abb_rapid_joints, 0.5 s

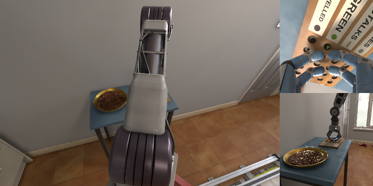R joints 77 58 98 -23 17 -32, 327 -603 29, -7 -18 -98, 92 -39 0, 7, tips 18 -11 131, 18 11 130, -18 12 131, -18 -11 131. Torso joints 528. Head -69 42. Camera 173 112 707, 27 -70 -67, -93 -36 0
MoveAbsJ [76.6,57.7,97.7,-23.4,16.7,-31.5], vmax, fine, tool0;
g_MoveTo 6.7;
Set_thumb [18.4,-11.5,130.8];
Set_index [18.4,11.3,130.3];
Set_middle [-18.4,11.5,130.9];
Set_ring [-18.4,-11.5,130.7];
Set_torso [527.5];
Set_head [-68.6,41.7];

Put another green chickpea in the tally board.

MoveAbsJ [66.5,53.8,104.8,-31.0,14.6,-18.9], vmax, fine, tool0;
g_MoveTo 7.2;
Set_thumb [18.4,-11.4,130.9];
Set_index [18.4,12.1,130.2];
Set_middle [-18.4,11.6,130.9];
Set_ring [-18.4,-11.6,130.6];
